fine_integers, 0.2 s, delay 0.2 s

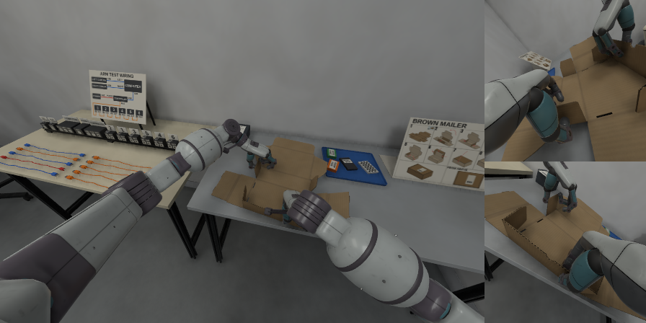R 600 -58 48, 0 1 -100, 100 2 0, 0, tips 22 41 152, 28 59 153, 5 56 151. L 829 68 59, 1 -27 -96, -3 96 -27, 24, tips 20 -27 135, 25 -87 135, 8 -56 93. Base. Camera 202 21 656, 73 18 -66, 24 -97 0
59975,-5758,4756,-21966,-22393,-140,0,2226,4088,15218,2831,5919,15250,537,5638,15065,82913,6766,5912,-465,31086,-4245,2440,1955,-2667,13462,2507,-8733,13481,848,-5561,9333,0,0,0

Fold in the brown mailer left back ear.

59945,-5777,3692,-21918,-22386,-24,0,2540,7082,14075,2881,4224,14414,633,5189,14837,82439,2036,3780,-464,31317,-2973,1217,2723,-3217,13126,2468,-8733,13470,847,-5412,9257,-27,-7,-1
